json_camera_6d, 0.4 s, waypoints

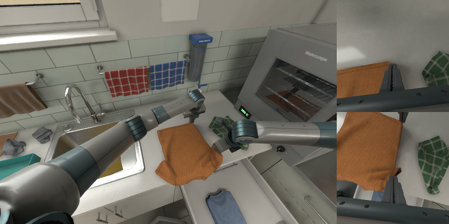R 257 192 681, -4 48 88, 89 -38 24, 2. L 157 61 878, 7 50 86, 96 -26 7, 2. Base. Head 8 45. Camera 1629, 0 -71 -71
{"right": {"position": [0.257, 0.192, 0.681], "rotation": [-0.447, -0.793, 0.414, 0.894, -0.376, 0.244], "gripper": 0.002}, "left": {"position": [0.157, 0.061, 0.878], "rotation": [-0.263, -0.825, 0.500, 0.962, -0.264, 0.071], "gripper": 0.002}, "base": [0.000, 0.000, 0.000], "head": [0.139, 0.784]}

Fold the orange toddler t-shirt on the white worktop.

{"right": {"position": [0.207, 0.192, 0.667], "rotation": [-0.431, -0.802, 0.413, 0.902, -0.368, 0.227], "gripper": 0.000}, "left": {"position": [0.139, 0.059, 0.871], "rotation": [-0.275, -0.822, 0.499, 0.953, -0.300, 0.031], "gripper": 0.000}, "base": [0.000, 0.000, 0.000], "head": [0.138, 0.785]}
